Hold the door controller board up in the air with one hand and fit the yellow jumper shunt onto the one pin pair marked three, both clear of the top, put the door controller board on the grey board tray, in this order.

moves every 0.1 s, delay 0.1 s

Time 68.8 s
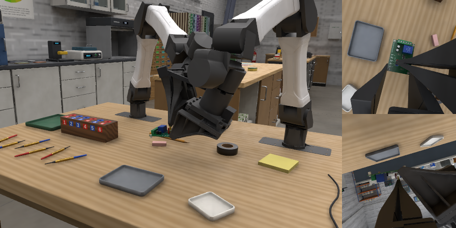C514 R497549407462548421588494453000 L503553410462591519547500588049

R500501501500501498500 L498495504500503502500
R500502501500502498500
hold
hold
R499502501501501499500 L498495503
hold
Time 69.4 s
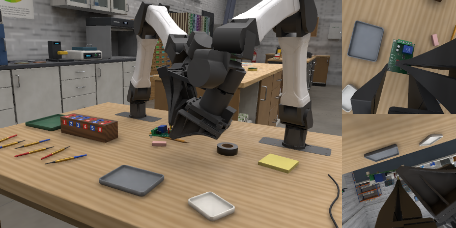C514 R498548406462548421588492453000 L503553410462591519547501588049

R499502501501500500500
hold
hold
R499502501502499502500
R498501501502498504500
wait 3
R499501500501499501500
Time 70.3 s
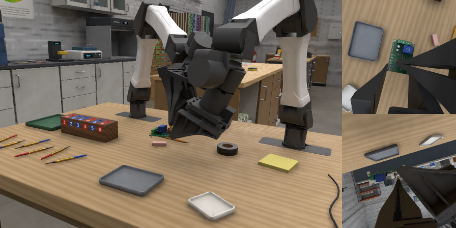C514 R497548407462548421589495454000 L503553410462591519548501588049

R499501500501500501500
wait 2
R500506500502500501500 L498494503500502502500
R499510500
R499512500503500502500
R499513499
hold
R499514500
R499513500503500502500 L498495502500501502500
R499514500 L498494502
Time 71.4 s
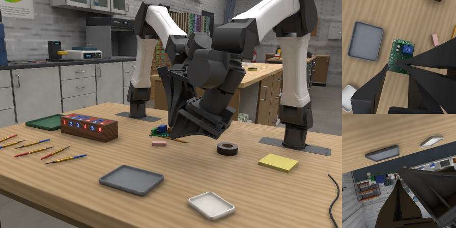C514 R497549406461548421589495454000 L503553410462591519548501588049

R499517501505500502500 L497493502501501503500
R499520503506499502500 L496491502500501504500
R499525505508499503500 L494488503500502505500
R499530508510499503500 L491485503500502507500
R499536510512498504500 L489481503500502508500
R499541513514498504500 L487477502500502510500
R498547517516497505500 L484474503500503512500
R497553521519497505500 L482470503500503514500
R496558524521497506500 L480466504500504516500
R495563527523496506500 L478462504500504518500
R494568531525496507500 L476459505500504519500
R494572534527496507500 L474456506500505521500
